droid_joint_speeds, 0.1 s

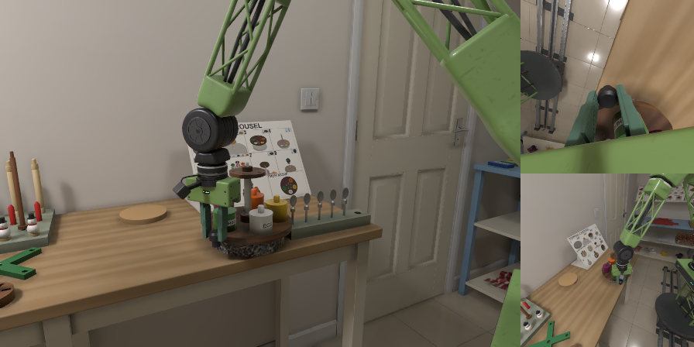R joints -17 33 120 0 26 95, 695 195 60, 0 0 -100, 98 21 0, 30. Torso joints 611. Base. Camera 154 669 376, 64 -74 -23, -76 -65 0

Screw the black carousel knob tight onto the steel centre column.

[0.06, -0.29, -0.14, 0.01, 0.42, -0.48, 1.00, 0.000, 0.000, 0.000, 0.00]
